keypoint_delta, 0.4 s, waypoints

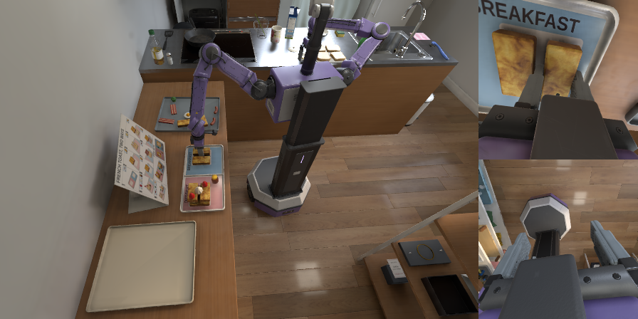R 457 765 1403, 0 100 0, 97 0 25, 94. L -196 1015 815, 1 100 0, -7 0 100, 43. Base. Camera 1044, 2 80 60, 100 -2 0

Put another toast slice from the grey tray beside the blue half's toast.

R500500500 L500506500500501496499501505 B500500500
